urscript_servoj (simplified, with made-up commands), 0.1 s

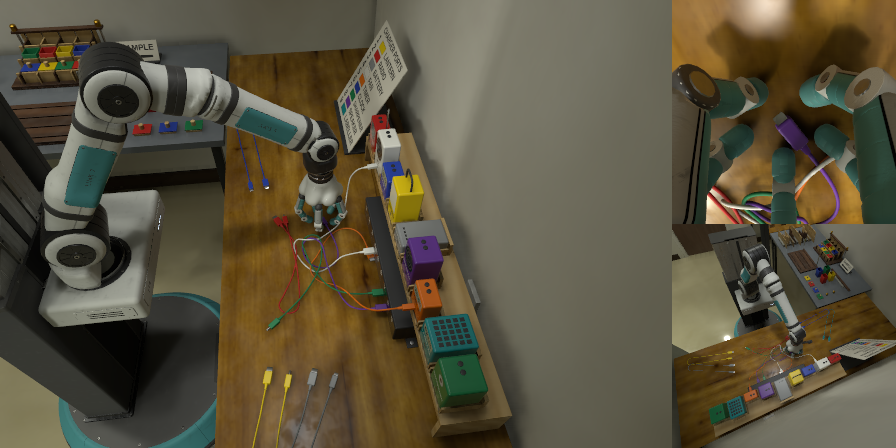R joints -14 25 104 0 51 82, 571 128 15, 0 0 -100, 38 -92 0, 45, tips 0 -31 147, 29 -9 147, 18 25 147, -18 25 147, -29 -10 147. Torso joints 470. Base. Camera 507 -609 906, 9 62 -78, 99 -13 1
servoj([-0.2465, 0.4390, 1.8085, -0.0049, 0.8909, 1.4295])
rq_move(182)
set_thumb([0.000, -0.031, 0.147])
set_index([0.029, -0.009, 0.147])
set_middle([0.018, 0.025, 0.147])
set_ring([-0.018, 0.025, 0.147])
set_little([-0.029, -0.010, 0.147])
set_torso([0.470])
set_base([0.000, 0.000, 0.0000])

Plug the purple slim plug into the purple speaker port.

servoj([-0.2466, 0.4389, 1.8087, -0.0062, 0.8908, 1.4306])
rq_move(184)
set_thumb([0.000, -0.029, 0.147])
set_index([0.027, -0.009, 0.147])
set_middle([0.017, 0.023, 0.147])
set_ring([-0.017, 0.023, 0.147])
set_little([-0.028, -0.009, 0.147])
